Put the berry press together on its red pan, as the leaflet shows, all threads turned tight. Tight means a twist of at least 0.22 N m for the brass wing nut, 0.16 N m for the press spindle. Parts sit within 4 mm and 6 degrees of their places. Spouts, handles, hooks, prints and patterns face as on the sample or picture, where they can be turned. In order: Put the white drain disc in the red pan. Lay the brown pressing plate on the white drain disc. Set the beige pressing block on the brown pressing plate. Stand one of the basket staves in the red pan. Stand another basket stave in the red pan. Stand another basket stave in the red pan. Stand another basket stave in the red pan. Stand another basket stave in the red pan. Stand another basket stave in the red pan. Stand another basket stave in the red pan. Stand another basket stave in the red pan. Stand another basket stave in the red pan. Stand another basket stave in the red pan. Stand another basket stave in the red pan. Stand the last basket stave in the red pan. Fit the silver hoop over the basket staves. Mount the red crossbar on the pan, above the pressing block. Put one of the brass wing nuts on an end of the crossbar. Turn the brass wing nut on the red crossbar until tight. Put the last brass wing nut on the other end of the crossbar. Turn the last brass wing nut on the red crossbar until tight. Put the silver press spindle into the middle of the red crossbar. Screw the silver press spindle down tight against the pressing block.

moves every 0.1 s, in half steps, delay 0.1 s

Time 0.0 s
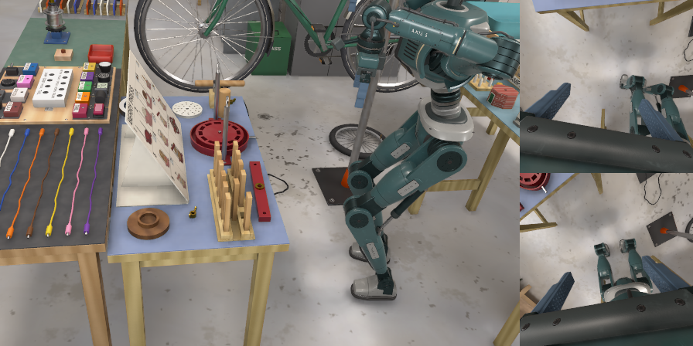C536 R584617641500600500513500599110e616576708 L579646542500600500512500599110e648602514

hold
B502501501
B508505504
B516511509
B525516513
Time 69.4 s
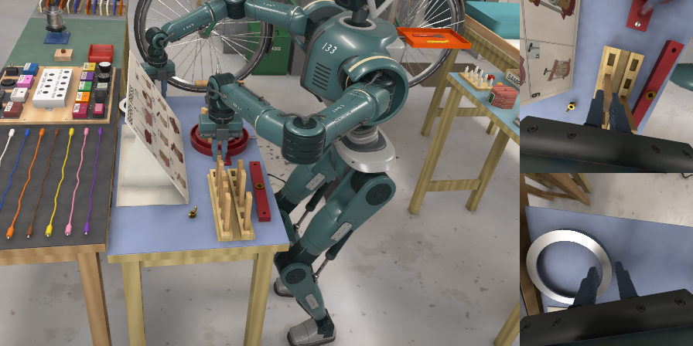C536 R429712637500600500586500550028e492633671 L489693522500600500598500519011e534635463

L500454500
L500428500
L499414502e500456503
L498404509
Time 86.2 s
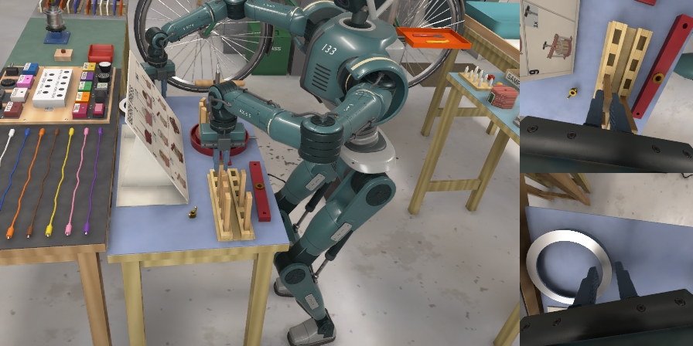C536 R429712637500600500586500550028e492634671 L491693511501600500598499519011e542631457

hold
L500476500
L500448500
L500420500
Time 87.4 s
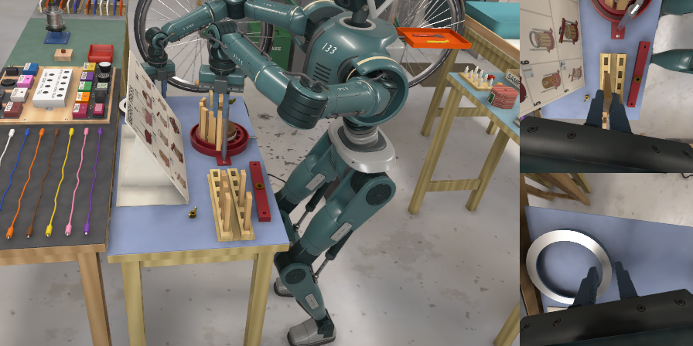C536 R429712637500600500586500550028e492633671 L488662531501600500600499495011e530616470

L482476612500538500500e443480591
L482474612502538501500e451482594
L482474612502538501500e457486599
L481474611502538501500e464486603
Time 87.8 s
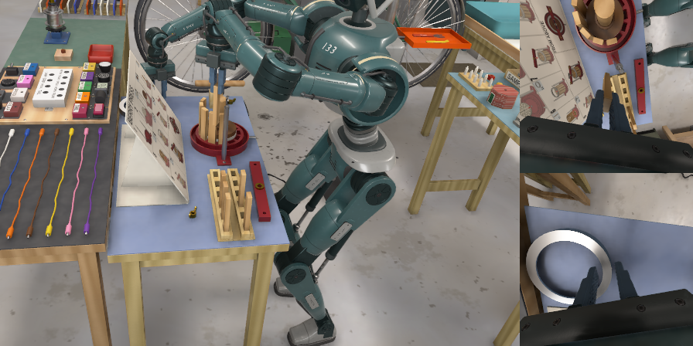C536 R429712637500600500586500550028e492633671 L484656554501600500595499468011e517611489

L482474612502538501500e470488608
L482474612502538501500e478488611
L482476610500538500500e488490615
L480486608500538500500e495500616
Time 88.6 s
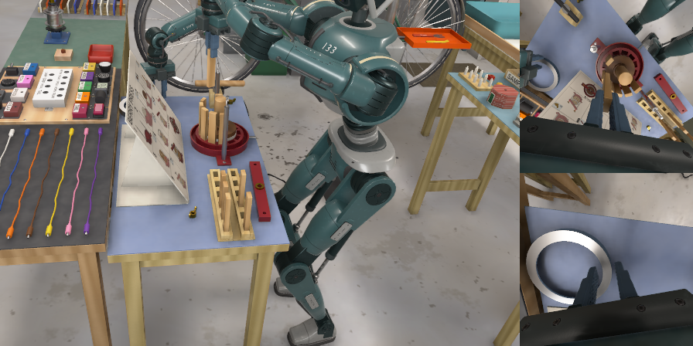C536 R430712637500600500586500550028e492633671 L477653598501600500566499425011e510611533

L498600499
L501576498
L501552498
L498528499
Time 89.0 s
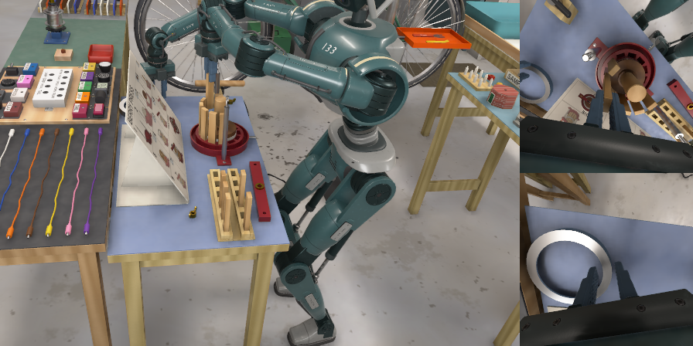C536 R429712637500600500586500550028e492633671 L476673599501600500565500424011e507621531

L498514499
Le500492503
L500502500
hold
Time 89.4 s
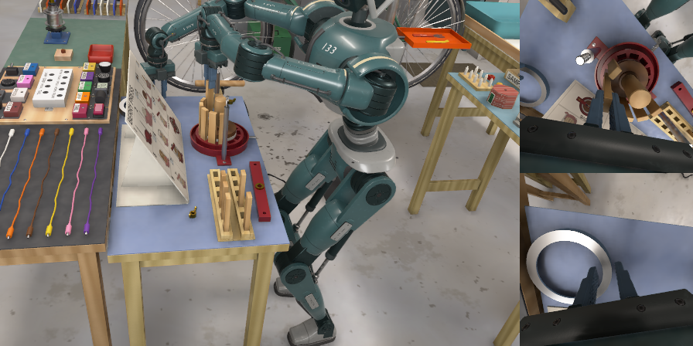C536 R429712637500600500586500550028e492633671 L476677599501600500565500424011e507623531

hold
L500512500
L503524500
L503534500
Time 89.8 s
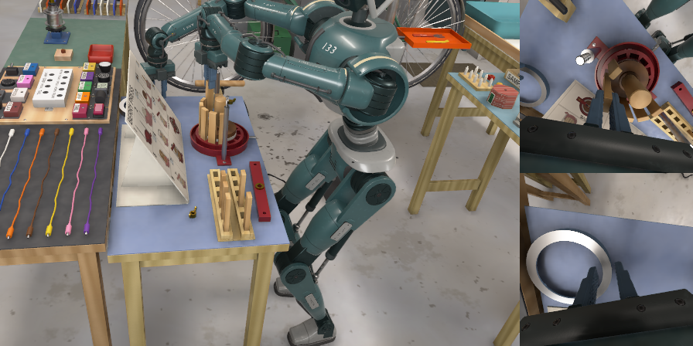C536 R429712637500600500586500550028e492633671 L476678599500600500565500424011e507623531

L500536500
L500534500
L500528500
L500524500
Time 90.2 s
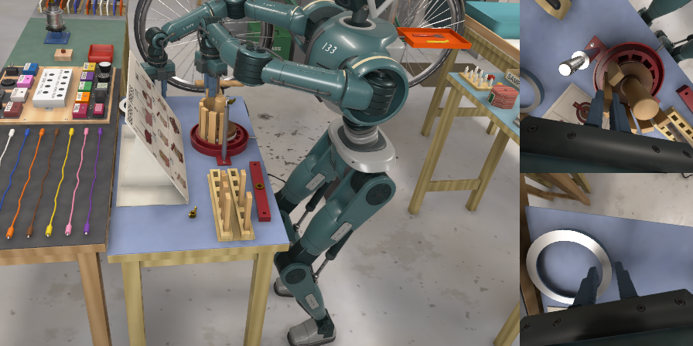C536 R429712637500600500586500550028e492633671 L476685598501600500565500424011e506627530

L500524500
L500520500
L500516500
L500510500
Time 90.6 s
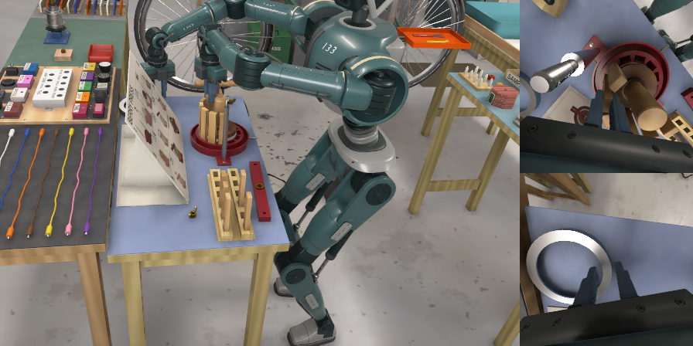C536 R429712637500600500586500550028e492633671 L476690599500600500565500424011e506630530

hold
hold
L500500500
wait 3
L500500500500500500510
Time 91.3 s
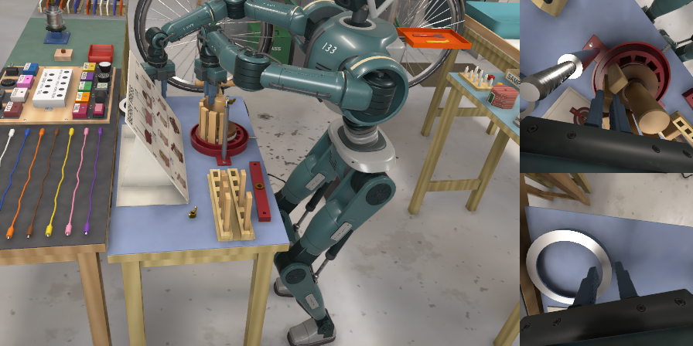C536 R429712637500600500586500550028e492633671 L476691599500600500565500424011e506630531

hold
hold
hold
hold
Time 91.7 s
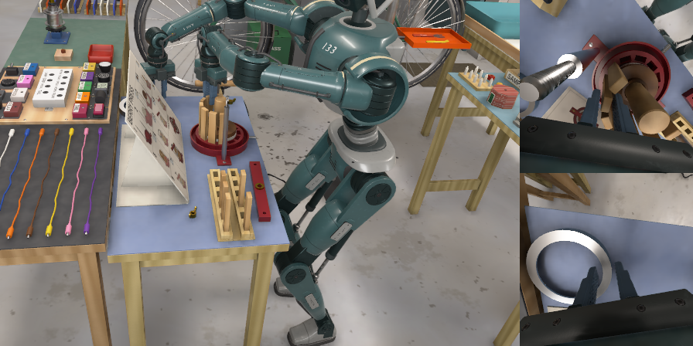C536 R429712637500600500586500550028e492633671 L476691598500600500565500424021e506630531

L500484500
L498462499500498500500
L499434492
L498416483500494500500
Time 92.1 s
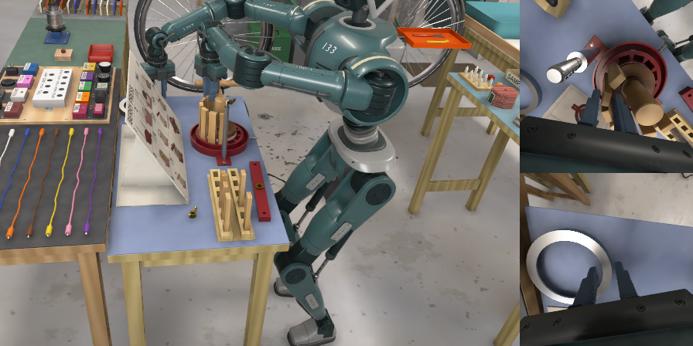C536 R429712637500600500586500550028e492633671 L476686598500600500566500425021e506628530

L498414462500488500500
L497426438500482500500e505458444
L496456414500478500500e506466424
L495486400500472500500
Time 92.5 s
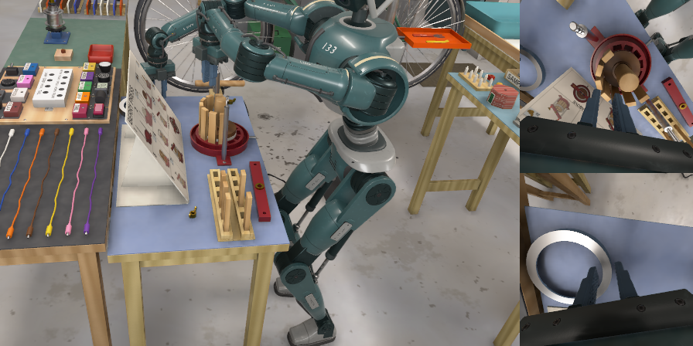C536 R429712637500600500586500550028e492633671 L476669589500600500573500432021e507620523

L503510393498470499500
L511518392498468499500
L521520396498468499500e528506401
L529518396500468500500e536504400
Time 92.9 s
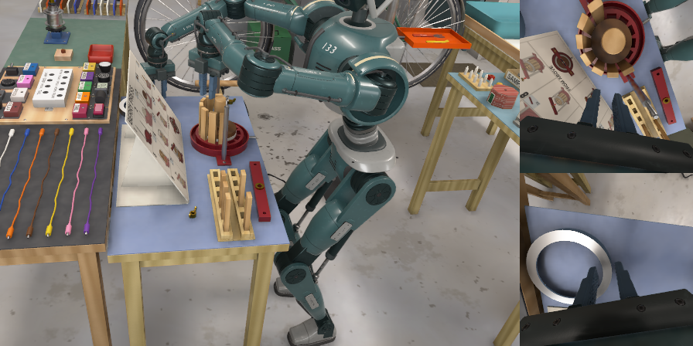C536 R429712637500600500586500550028e492633671 L477671566500600500586500449021e510619503

L536518400500470500500e542504405
L539518400500468497500e548506410
L542518402500468497500
L543518404500468500500
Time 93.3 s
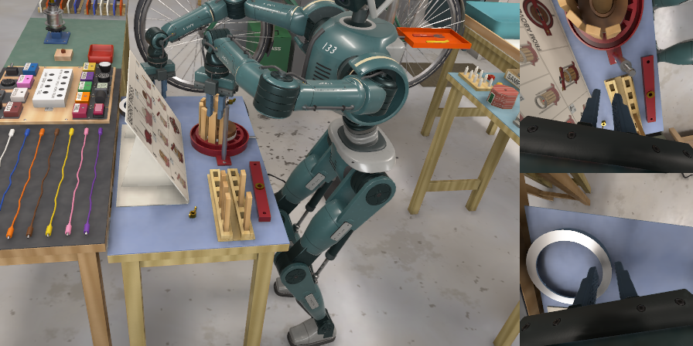C536 R429712637500600500586500550028e492633671 L485675545500600500596500471021e519620482

L546518403500470500500
L546518403498470499500
L546520403498468499500e580512431
L545520405498468499500e586510436
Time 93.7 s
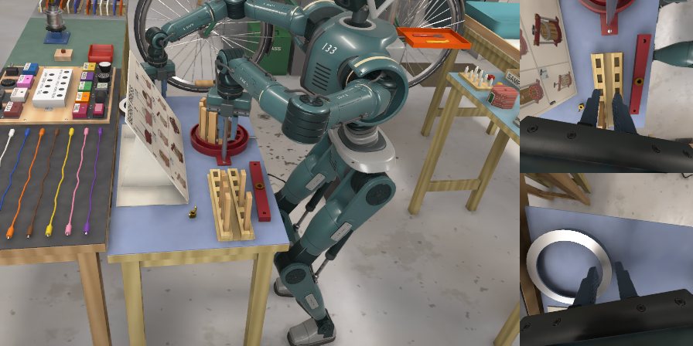C536 R429712637500600500586500550028e492633671 L495679525500600500600500493021e534623464

L544518409498470499500e587512445
L542520418498474499500e585514454
L531520435500480500500
L520518454500486500500
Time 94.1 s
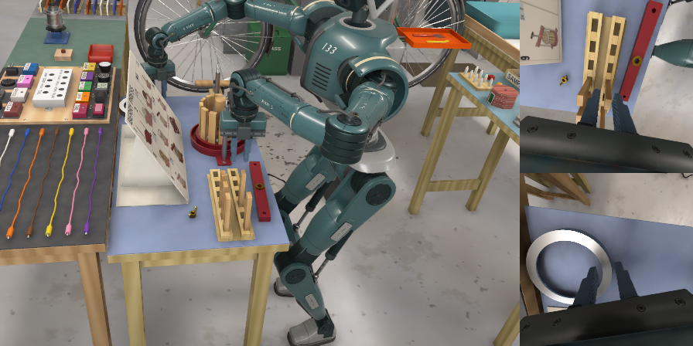C536 R429712637500600500586500550028e492633671 L504683506500600500599500514021e552626452

L512512476498492499500
L505506491498496499500
hold
hold
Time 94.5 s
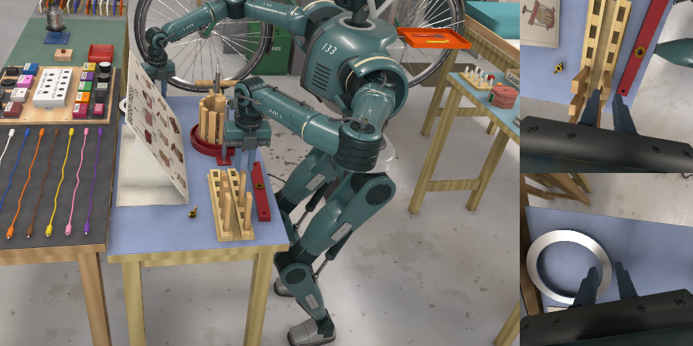C536 R429712637500600500586500550028e492633671 L506685502501600500598500519021e559628449

L500518500
L500536500
L500542500
L499534502
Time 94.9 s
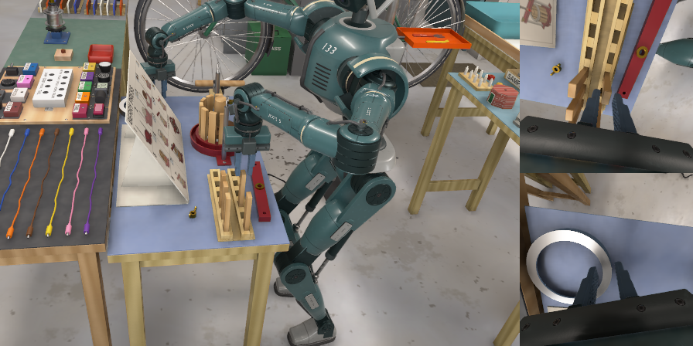C536 R429712637500600500586500550028e492633671 L506690502501600500598499519021e559629449

L500518500
L500506500502500501500
hold
L500500500500500500479
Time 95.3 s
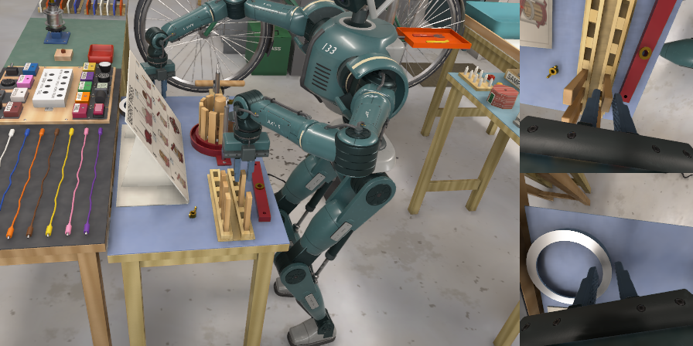C536 R429712637500600500586500550028e492633671 L506693502500600500598500519021e558631449

hold
hold
hold
hold
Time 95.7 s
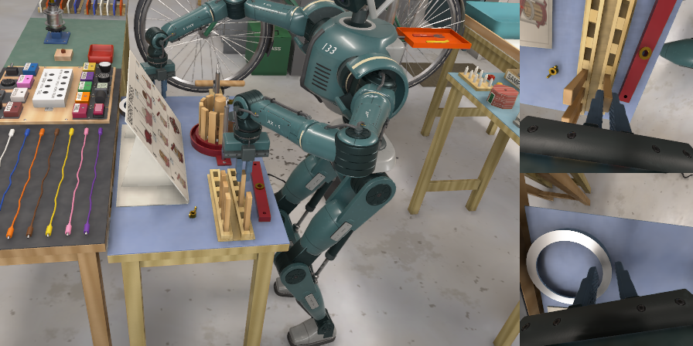C536 R429712637500600500586500550028e492633671 L506693502500600500598500519011e558631449

hold
L500476500
L499450502500502500500
L501426508500504500500
L503418521500508500500
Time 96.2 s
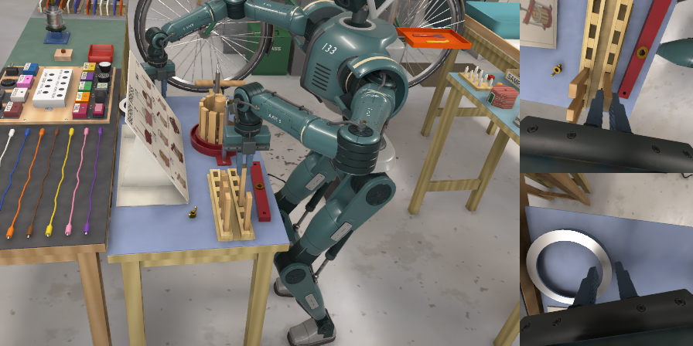C536 R429712637500600500586500550028e492633671 L506687502500600500598500519011e559630449

L509440552500520500500e471466513
L515470580500532500500
L516492594500536500500
L516498596501538498500
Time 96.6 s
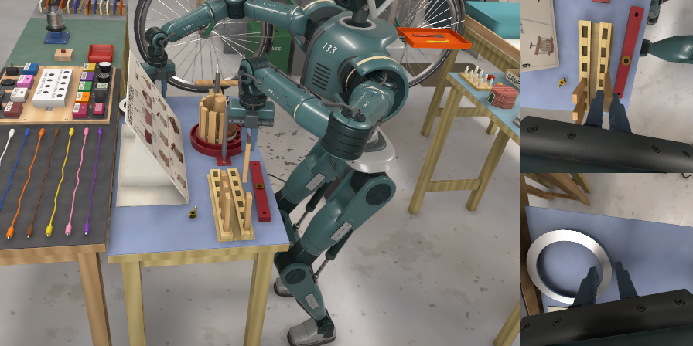C536 R429712637500600500586500550028e492633671 L508676514500600500600500502011e553623452

L518500598501538498500
L516502599500540500500
L505502598502538501500
L492500595502538501500e427486569
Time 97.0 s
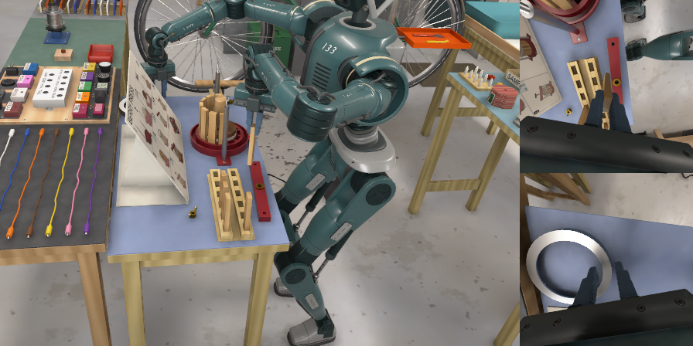C536 R429712637500600500586500550028e492633671 L511676535500600499596500474011e536621463

L477500590501538498500e431488578
L467500590500538500500e435496581
L462502590500538500500e441502584
L460502589502538501500e450504586
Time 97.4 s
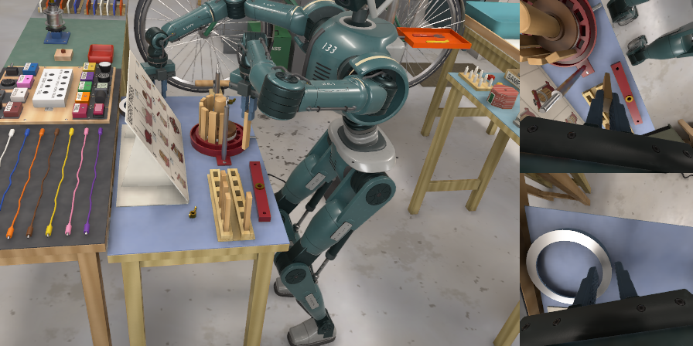C536 R429712637500600500586500550028e492633671 L507676552501600500587499451011e521619479

L462500583502536501500e459502581
L466500576502532501500e469504573
L474502556502524501500e478504557
L482506537500516500500
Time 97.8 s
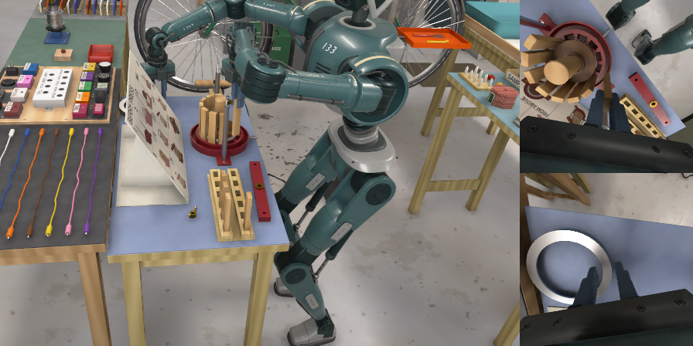C536 R429712637500600500586500550028e492633671 L498676571500600500570499429011e512620496

L489504520500508500500
L495504509502504501500
L497502503502502501500
hold
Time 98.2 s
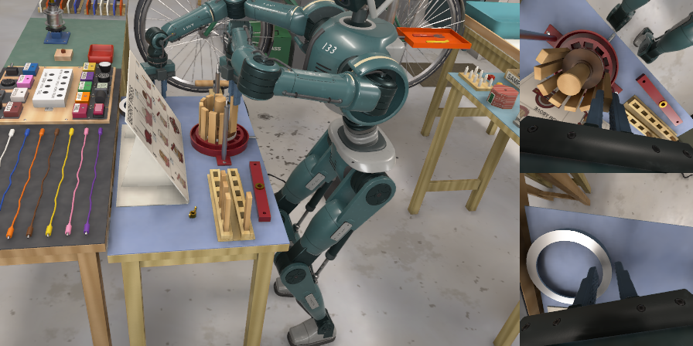C536 R429712637500600500586500550028e492633671 L496677575500600500566500425011e510621502

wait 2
L500512500
L500524500
L500534500
L500536500
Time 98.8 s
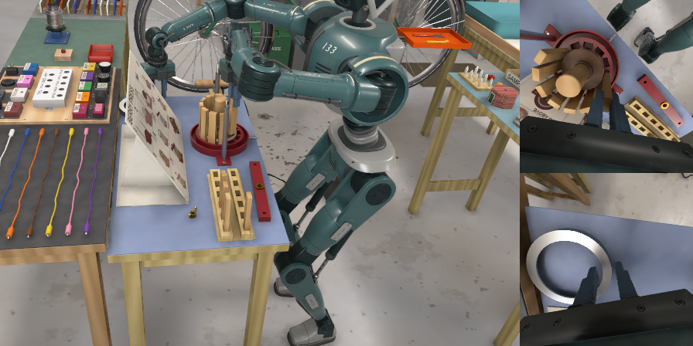C536 R429712637500600500586500550028e492633671 L496680575500600500566500425011e510622502

L500532500
L501528498
L501526498
L500524500
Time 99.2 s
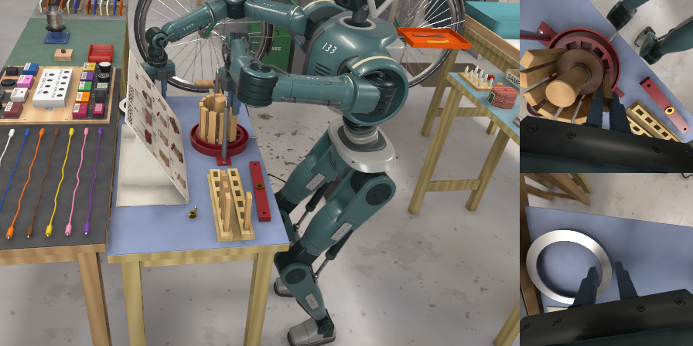C536 R429712637500600500586500550028e492633671 L496687575500600500566500425011e509626502

L500520500
L500516500
L500508500
hold
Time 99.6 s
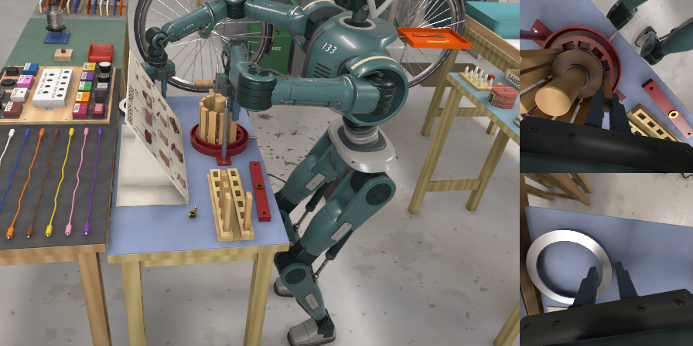C536 R429712637500600500586500550028e492633671 L496691575500600500566500425011e509628502

L500502500
hold
L500502500500500500510
hold
hold
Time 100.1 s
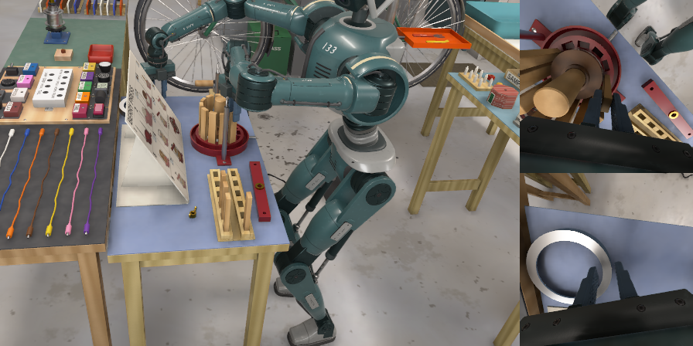C536 R429712637500600500586500550028e492633671 L496691575500600500566500425020e509628502

hold
L500496500
L500478500
L500454497e504472495
L507432485500494500500e510458485
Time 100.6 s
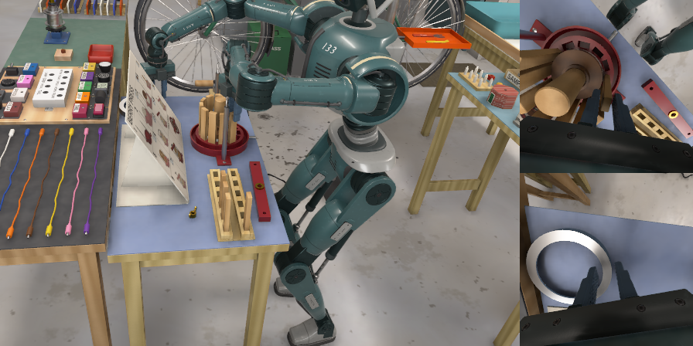C536 R429712637500600500586500550028e492633671 L496690575500600500566500425021e509628502

L513424469500488500500e518452466
L526444441500478500500
L534470419500468500500
L532496405498462499500
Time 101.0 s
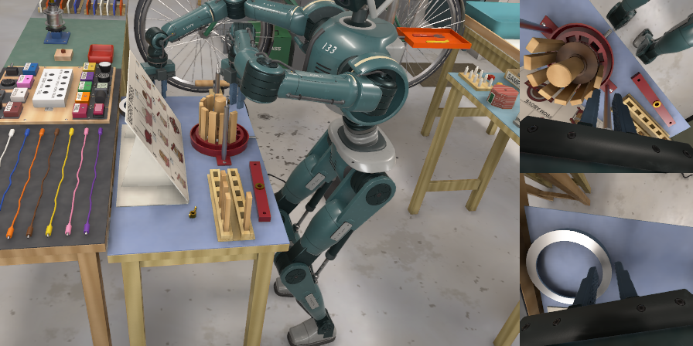C536 R429712637500600500586500550028e492633671 L499676569500600500572500431021e512619495

L523508403498462499500
L509514404501462498500
L498514405501462498500
L487512406498462499500e559506432
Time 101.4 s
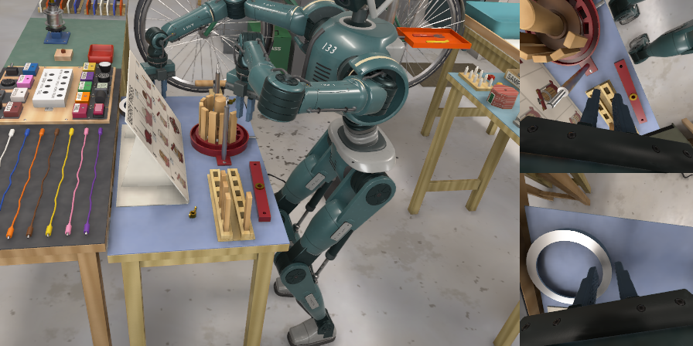C536 R429712637500600500586500550028e492633671 L504676549500600500588500453021e523620476

L478512407498462499500
L474512406500462500500
L475514404500462500500
L475512404497462500500
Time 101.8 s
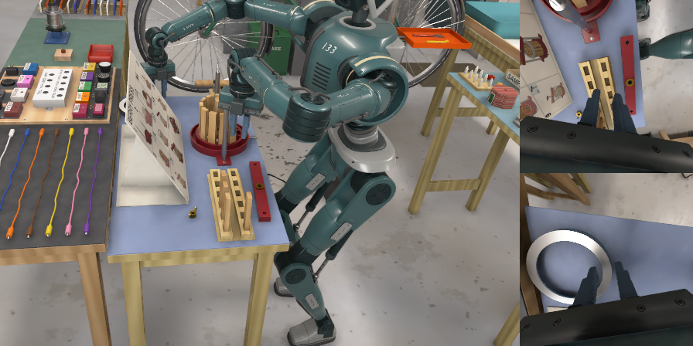C536 R429712637500600500586500550028e492633671 L501679529500600501598500479021e536623462

L474512409497464500500
L476514413500464500500
L480516421500468500500e538508479
L483516439498476499500e528500485
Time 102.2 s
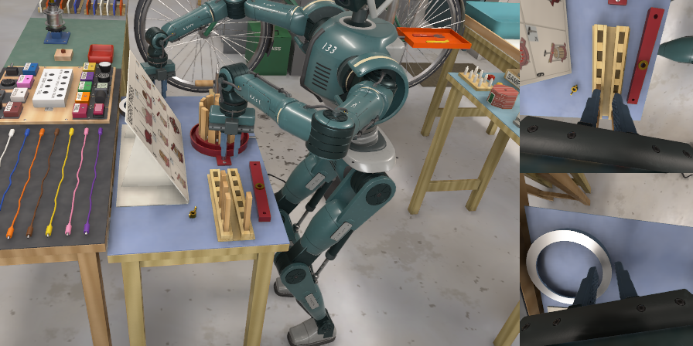C536 R429712637500600500586500550028e492633671 L496682509500600501600500506021e547627455

L488516459499484502500e518504491
L494510479499492502500
hold
hold
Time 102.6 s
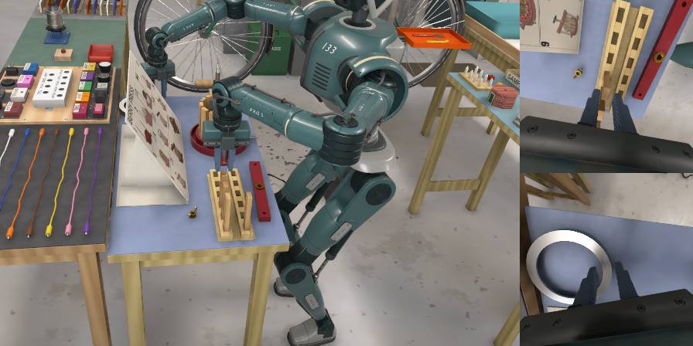C536 R429712637500600500586500550028e492633671 L493685500500600500598500519021e551627452

L499500502500500500500
L500504500
L500520500
L502536501
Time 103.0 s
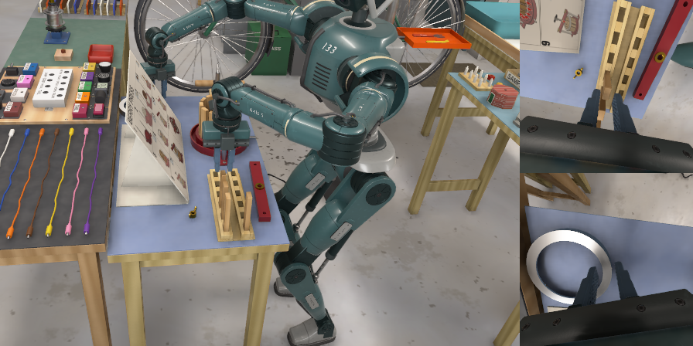C536 R429712637500600500586500550028e492633671 L493685500500600500598500519021e551628452

L502540501
L500534500
L500520500
hold
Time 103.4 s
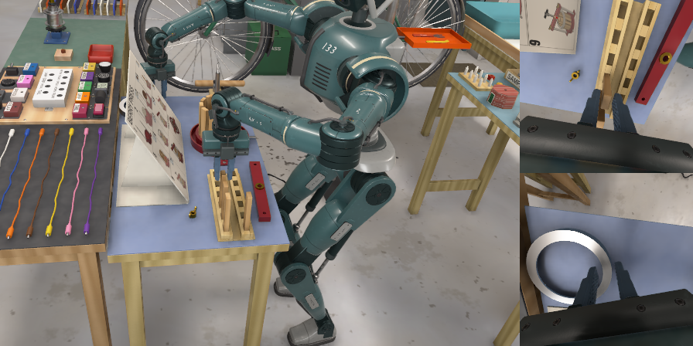C536 R429712637500600500586500550028e492633671 L493693500500600500598500519021e551630452

hold
L500498500500500500479
hold
hold
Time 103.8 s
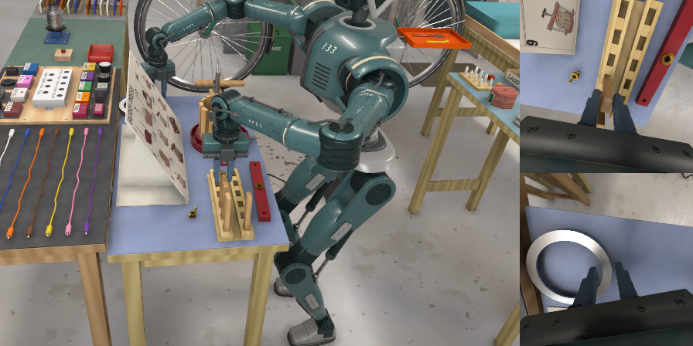C536 R429712637500600500586500550028e492633671 L493693500500600500598500519017e551631452

L500500500
hold
hold
L500478500
L502454501
